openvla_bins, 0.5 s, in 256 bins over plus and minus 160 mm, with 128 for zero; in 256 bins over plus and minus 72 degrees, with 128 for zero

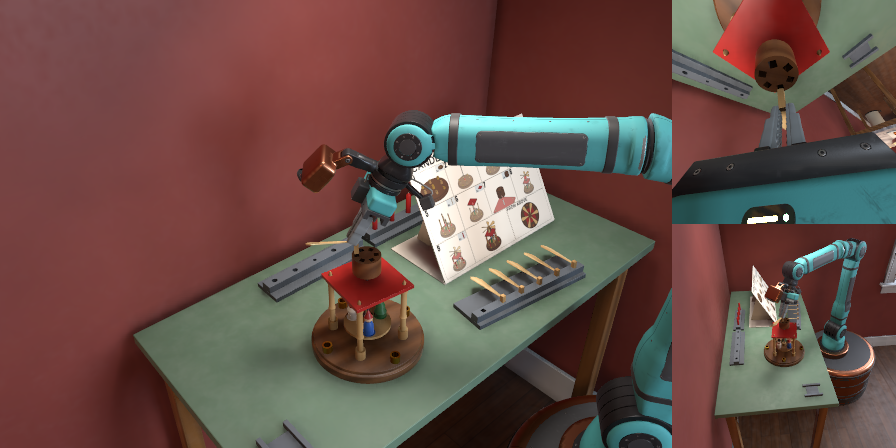R 34 23 1189, -43 76 49, 3 55 -83, 8. Camera 961, -4 -83 -56

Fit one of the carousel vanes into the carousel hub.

129 133 130 128 128 128 1
